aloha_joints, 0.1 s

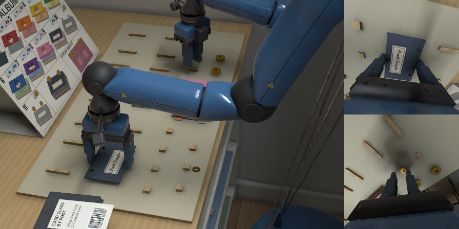R joints -7 2 106 0 -108 -141, 443 -169 52, 0 0 -100, -52 -85 0, 26. L joints 5 16 84 0 -100 -93, 532 257 28, 0 -1 -100, 100 4 0, 83. Torso joints 730. Base. Camera 105 1167 918, 23 -76 -61, -96 -27 -2
[0.094, 0.280, 1.459, 0.005, -1.742, -1.628, 0.88, -0.129, 0.041, 1.841, -0.004, -1.881, -2.464, 0.28, 0.730, 0.000, 0.000, 0.000]

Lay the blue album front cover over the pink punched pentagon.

[0.092, 0.278, 1.485, 0.005, -1.767, -1.625, 0.80, -0.129, 0.041, 1.842, -0.004, -1.881, -2.464, 0.28, 0.730, 0.000, 0.000, 0.000]
